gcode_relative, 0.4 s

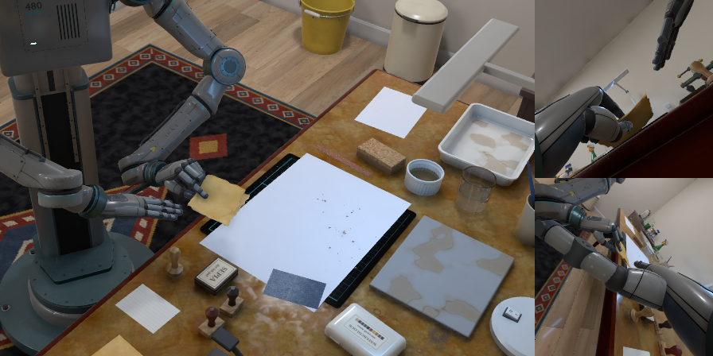R 584 42 54, 17 19 -97, -21 97 15, 93, tips 123 8 34, 27 141 92, 5 150 97, -17 141 93, -39 120 81. L 480 225 19, 82 48 -32, -26 -18 -95, 0, tips 17 -48 122, 16 -61 122, 6 -37 85, -8 -28 64, -17 -31 56. Camera 1628 -213 1104, -68 36 -64, 41 91 7

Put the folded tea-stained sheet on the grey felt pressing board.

T2 G91 G1 X5.6 Y8.9 Z60.5 A-1.7 B3.2 C-1.2 S0.1
T2 M100 (thumb) -1.3 9.3 7.1
T2 M100 (index) -1.6 -10.7 5.4
T2 M100 (middle) 0.0 0.7 -2.4
